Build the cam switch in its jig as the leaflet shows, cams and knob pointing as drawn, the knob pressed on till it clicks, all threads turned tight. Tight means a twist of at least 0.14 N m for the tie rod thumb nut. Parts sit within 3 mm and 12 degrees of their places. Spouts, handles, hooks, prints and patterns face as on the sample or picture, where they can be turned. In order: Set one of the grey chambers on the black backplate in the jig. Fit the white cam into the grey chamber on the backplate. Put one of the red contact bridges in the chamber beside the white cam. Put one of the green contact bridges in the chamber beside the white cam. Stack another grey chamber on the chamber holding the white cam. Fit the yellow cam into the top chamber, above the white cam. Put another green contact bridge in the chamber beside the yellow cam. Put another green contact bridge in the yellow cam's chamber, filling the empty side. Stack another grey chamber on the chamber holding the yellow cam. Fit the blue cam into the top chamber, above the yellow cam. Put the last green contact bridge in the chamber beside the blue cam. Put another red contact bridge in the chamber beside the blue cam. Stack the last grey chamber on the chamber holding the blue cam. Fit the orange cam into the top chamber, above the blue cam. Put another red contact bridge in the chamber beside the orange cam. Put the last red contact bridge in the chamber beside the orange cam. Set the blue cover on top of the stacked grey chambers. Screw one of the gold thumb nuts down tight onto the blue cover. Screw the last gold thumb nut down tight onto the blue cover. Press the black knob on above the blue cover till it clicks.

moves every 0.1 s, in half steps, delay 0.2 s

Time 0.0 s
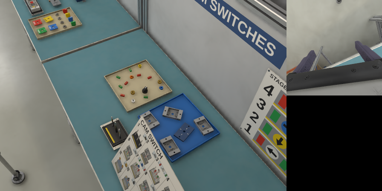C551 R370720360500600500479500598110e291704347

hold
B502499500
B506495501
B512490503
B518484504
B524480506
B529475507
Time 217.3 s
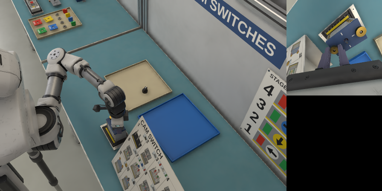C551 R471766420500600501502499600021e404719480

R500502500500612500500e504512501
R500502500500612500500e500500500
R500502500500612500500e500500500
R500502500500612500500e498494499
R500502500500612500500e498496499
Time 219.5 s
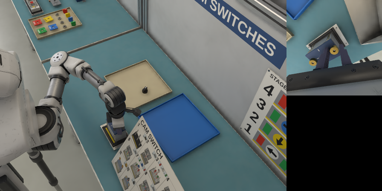C551 R471767420500600501516501401028e406724481

R500498500500388500500e486450492
R500500500500388500500
R501500498500388500500e487454490
R500500500500388500500
R500500500500388500500e484446485
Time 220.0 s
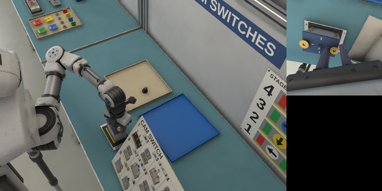C551 R471767420500600501588501453028e403714479

R500500500500388500500
R500500500500388500500e496482494
R500500500500388500500
R500500500498388499500e500506500
R500500500500388500500e498498499
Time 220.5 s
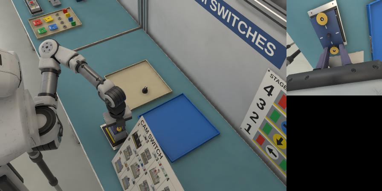C551 R471767420500600501591500541028e400703476

R500500500500388500500e501508503
R500500500500386500500e498496499
R500500500500388500500e501506503
R500500500500388500500e501496498
R500500500500388500500e501506503
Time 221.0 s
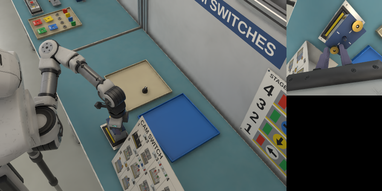C551 R471767420500600500502500600028e400703476

R500500500500388500500e499494497
R500500500500394500490e503508503
R500500500500430500500e504516506
R500500500500478500500
R500500500500538500500
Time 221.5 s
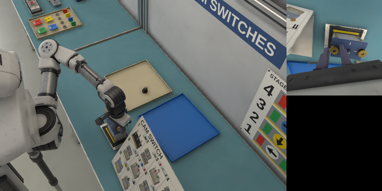C551 R470767420500600501417499556028e400703476

R500500500500586500500
R500500500500608500500e510546513
R500500500500612500500
R500500500500612500497e512544509
R500500500500612500497
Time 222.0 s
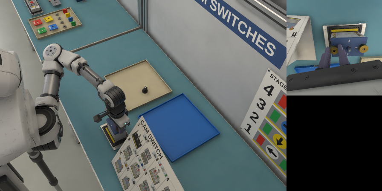C551 R470767420500600501436499577021e402712479

R500500500500612500497e512544507
R500502500500614500497e509532504
R500502500500614500497e500502500
R500502500500612500497e503504499
R500502500500612500500e500502500
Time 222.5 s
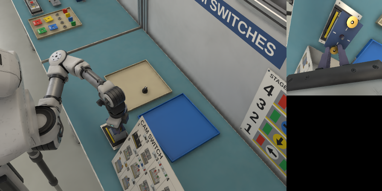C551 R470767420500600501541499591020e405723480

R500502500500612500500e500502500
R500502500500612500500e503502499
R500502500500612500500e498494499
R500502500500612500500e503502499
R500502500500612500500e499490497
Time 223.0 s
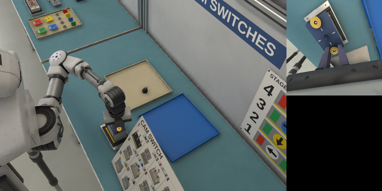C551 R470767420500600501599500513020e405723480

R500502500500614500500e500500500
R500502500500612500500e502506501
R500502500500612500500e501496498
R500502500500606500507
R500502500500570500500e504510500
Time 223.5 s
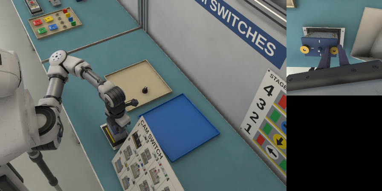C551 R470767420500600501563501422020e405723480

R500502500500530500500
hold
hold
hold
hold
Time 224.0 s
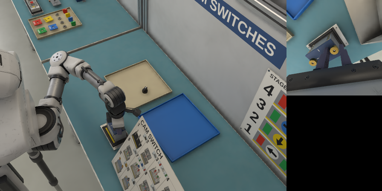C551 R470767420500600501515501401027e406723480

R500500500500454500500
R500500500500408500500e491468496
R500500500500388500500
R500500500500388500500e486452492
R501500498500388500500
R501500498500386500500e487452490
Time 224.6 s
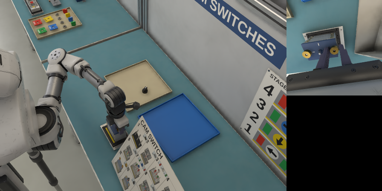C551 R470767420500600501554501416027e404718480

R500500500500386500500
R499500502500388500500e484450485
R500500500498388499500
R500500500500386500500e495486496
R500500500500386500500e500498500
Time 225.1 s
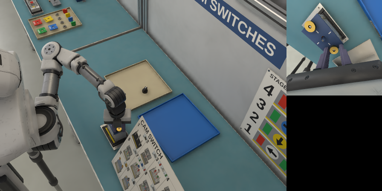C551 R470767420500600501599500513027e401706477

R502502501500388500500e501506503
R500500500500388500500e498498499
R500500500500388500500e499504502
R500500500500386500500e498498499
R500500500500386500500e501504503
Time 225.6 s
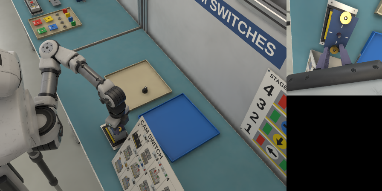C551 R471767420500600501541499591027e400703476

R500500500500386500500e500498500
R500500500500388500500e502504501
R500500500500388500500e501498498
R500500500500388500500e502504501
R500500500500386500500e500496500
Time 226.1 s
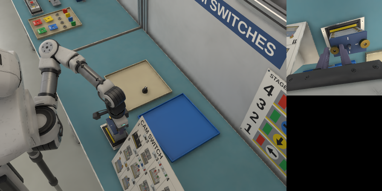C551 R470767420500600501443499582027e400703476

R500500500500394500484e501506503
R500500500500430500500
R500502500500478500500
R500500500500538500500
R500500500500586500500
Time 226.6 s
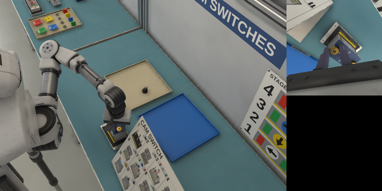C551 R470767420500600501400500506027e401704476

R502500501500608500500
R502500501500614500500e512550513
R502500501500614500500
R502500501500614500500e512544509
R502500501498612499500
